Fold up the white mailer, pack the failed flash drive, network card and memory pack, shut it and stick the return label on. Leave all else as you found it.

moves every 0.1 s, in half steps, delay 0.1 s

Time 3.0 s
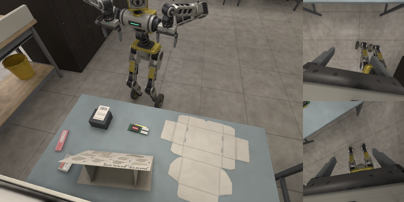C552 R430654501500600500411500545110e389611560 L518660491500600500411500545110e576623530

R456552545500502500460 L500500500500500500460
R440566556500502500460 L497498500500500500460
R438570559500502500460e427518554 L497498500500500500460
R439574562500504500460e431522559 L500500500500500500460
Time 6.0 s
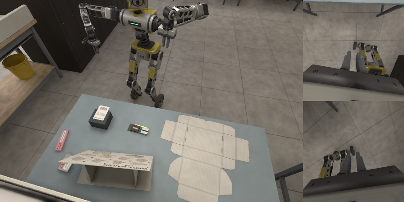C552 R371725561500600500416500554016e347659629 L517664490494600500411494545016e577625531

L485532494501500516500e512520501
L480534493502500518500e512522501
L478534496502502518500e512522501
L474536499502502521500e513526499
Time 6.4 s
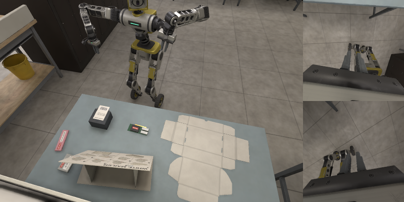C552 R371724561500600500416500554016e347660629 L513671488480598502413481546016e580631531

L470538498501502523500e514530498
L465540497501502526500e514532498
L460540501500502527500e511532498
L456538503499504529500e510532497
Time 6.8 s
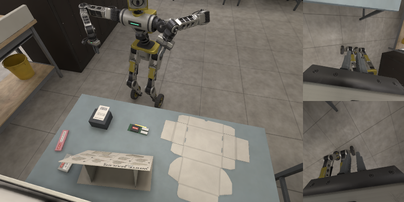C552 R371724561500600500416500554016e347659629 L507679488465594503418467547016e583636530

L453536501496506529500e511536495
L449536496492506529500e508542489
L446534486482508529500e507544487
L444528468466512530500e502544484
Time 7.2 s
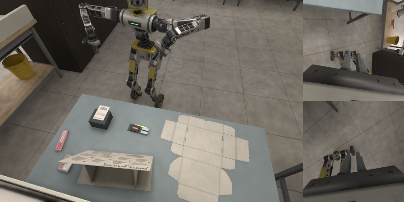C552 R371724561500600500416500554016e347659629 L496687488445584503429452551016e585644529

L446518449447518526500e500542483
L449504434430524519500e496540478
L455490429419526513500e495540477
L460476429415526508500
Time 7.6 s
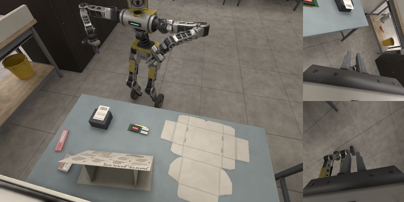C552 R371724561500600500416500554016e347660629 L483691476428566480449470581016e584656523

L461464438413526504500
L461458448410526502500
L457450460407528500500
L454444475405528496500
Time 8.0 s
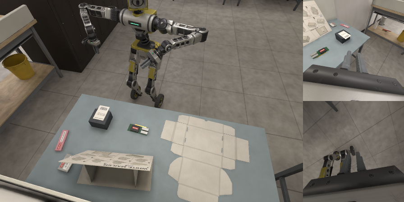C552 R371724561500600500416500554016e347659629 L473683463419541459469529591016e582662518

Re502500501 L450440491404530497500e484518474
Re500502500 L446440510402532496500e481514474
L446442528400532495500e481512472
L444450544400534495500
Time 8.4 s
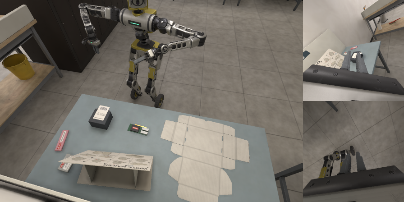C552 R371724561500600500416500554016e347660628 L463671462410515458486580558016e579665513

L445458559400536495500
L449470574402538496500
L454482585401540498500
L460500594401540498500
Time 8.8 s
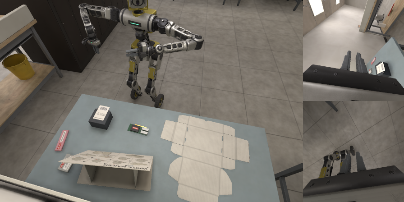C552 R371724561500600500416500554016e347660629 L450662478401493487496598478016e572667506

L466516599402542499500
L475530600404544497500
L486544596406546497500e474488474
L496558591410548499500e471482475
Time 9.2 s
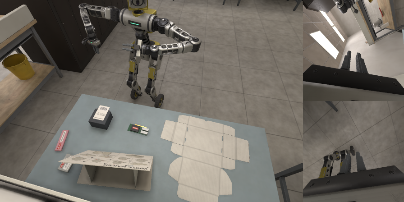C552 R371724561500600500416500554016e347660629 L444665497402496520482564425016e568667501

Re502496501 L505570580412550499500
L513578568415550498500
L523586553419550496500
L529588538422552496500e475484480
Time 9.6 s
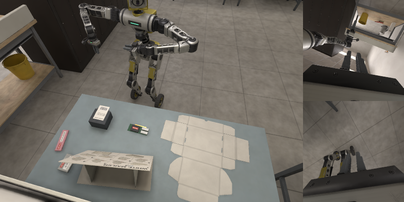C552 R371724561500600500416500554016e347660629 L444680515416521550450506413016e562664496

L534588522427552495500e476478483
L540584506431550493500e476480485
L543580494435550491500e478482486
L544574483439548489500e475478487
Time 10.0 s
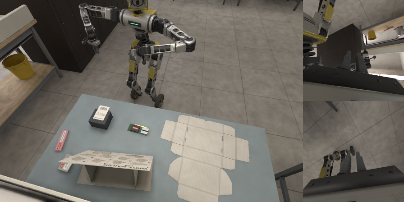C552 R371724561500600500416500554016e347660629 L453702520443559556419465454016e556660492

L545566471443546486500e478476489
L544558463449544486500e480480490
L542548459453542486500e479480492
L540540455456538486500
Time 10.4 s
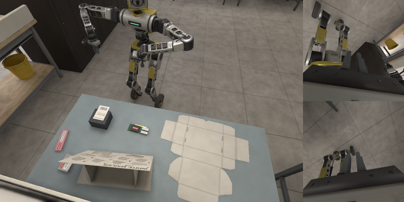C552 R371725561500600500416500554016e347661629 L463716514467585542407464501016e551655490

L537532452462534485500
L534524453464530484500
L530518455469528485500e483480496
L525512459473524486500
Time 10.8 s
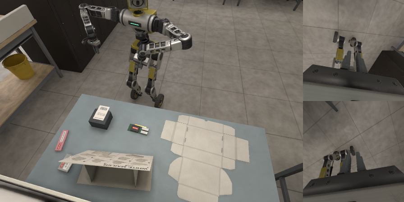C552 R371724561500600500416500554016e347660629 L470722504484596523408477531016e549653489

L522510462477520488500
L519506467480518490500
L514502473484514491500
L510500480489510492500
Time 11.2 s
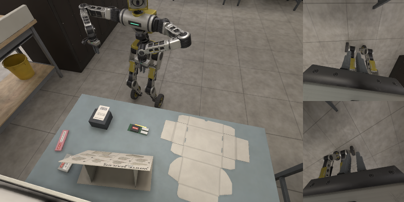C552 R371724561500600500416500554016e347660629 L475724496496600507413493549016e547650488

L508500486492506494500
L506502492494504498500
hold
L500500500
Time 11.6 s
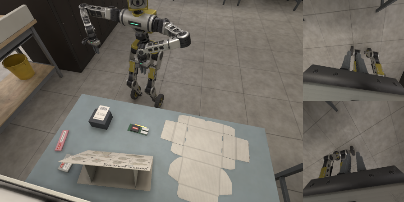C552 R371724561500600500416500554016e347660629 L477725492500600500416500554016e546649488

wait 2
B500500502
B500500507
B500500514
B500500523
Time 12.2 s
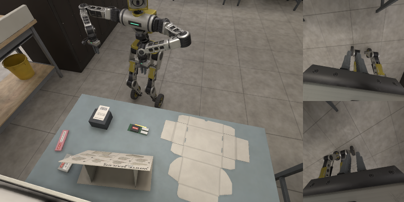C552 R371724559500600500415500553016e347660626 L479725492500600500415500553016e548649490

B500500530
R501500498 B500500537
B500500544
B500500551
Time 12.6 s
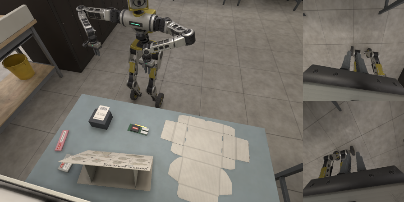C552 R374724551500600500411500546016e344660616 L487725493500600500411500546016e556649496

L502500501 B500500556
B500500561
B500500566
R501500498 B500500571
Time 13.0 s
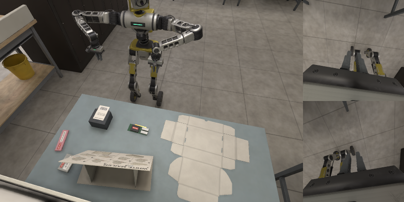C552 R385724532500600500404500527016e342660586 L506725498500600500404500527016e576649517

B500500574
B500500577
B500500579
L502500501 B500500580
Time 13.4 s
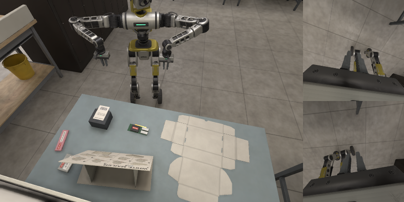C552 R399725515500600500400500507016e345660563 L525725506500600500400500507016e587649536

B500500581
B500500581
B500500580
B500500578
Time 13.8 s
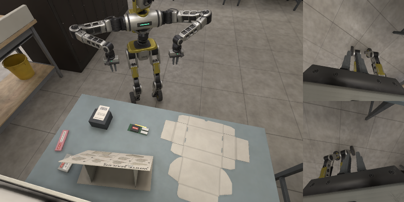C552 R420725499500600500402500482016e357660532 L545725522500600500402500482016e598649566

B500500576
B500500573
B500500570
B500500565
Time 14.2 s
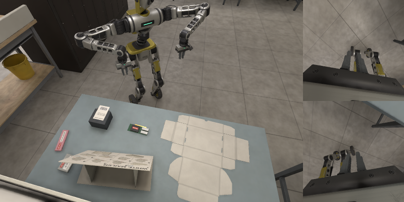C552 R444725489500600500409500459016e374660506 L559725541500600500409500459016e600649597

B500500560
L500500497 B500500555
B500500549
B500500542
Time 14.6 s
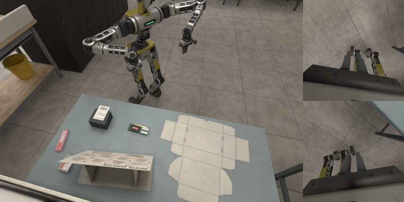C552 R466724485500600500419500441016e396660486 L568725559500600500419500441016e596649625

R497500500 B500500535
B500500528
B500500520
B500500513
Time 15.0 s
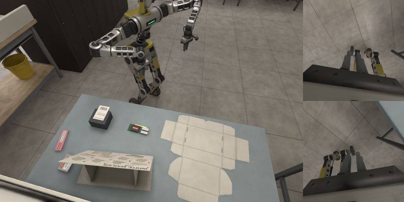C552 R476724485500600500425500434016e404660480 L571725568500600500425500434016e593649634

R498500499
L498500499 B503500501
B508500499
B514500500
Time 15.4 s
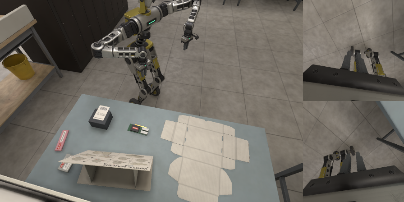C552 R479724484500600500427500432016e408660478 L571724570500600500427500432016e593649635

B520500500
B526500500
B531500500
B536500500
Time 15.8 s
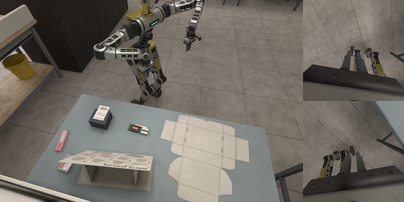C552 R485724479500600500427500432016e413660473 L577725565500600500427500432016e599649631

B542500500
B547500500
B551500500
B554500500
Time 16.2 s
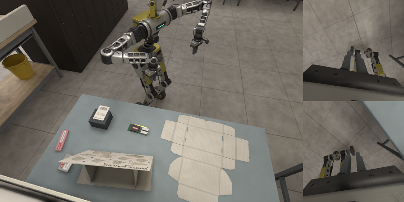C552 R498724467500600500427500432016e427660461 L591725553500600500427500432016e613649618

B558500500
B562500500
B565500500
B567500500
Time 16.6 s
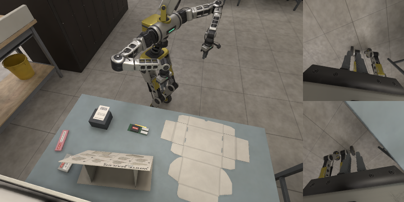C552 R518724450500600500427500432016e446660444 L611725536500600500427500432016e632649601

B568500500
B570500500
B571500500
B572500500
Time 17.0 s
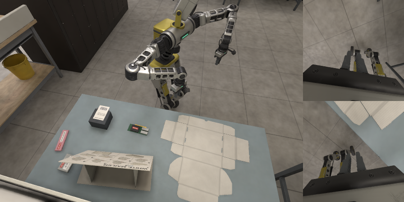C552 R541724430500600500427500432016e469660424 L634725515500600500427500432016e655649581

B572500500
B571500500
B570500499
B568500499
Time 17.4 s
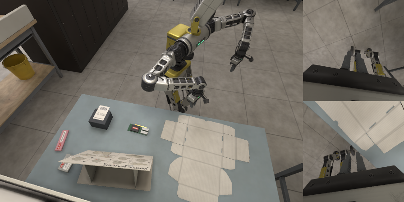C552 R568724406500600500427500432016e499660398 L661725491500600500427500432016e685649555

B566500500
B564500500
B561500500
B557500500
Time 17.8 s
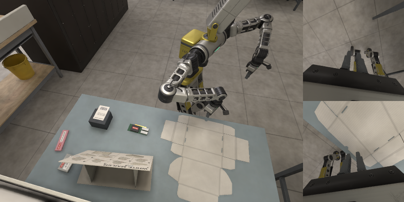C552 R587724389500600500427500432016e516660383 L680725474500600500426500432016e702649540

B553500500
B549500500
B545500500
B540500500
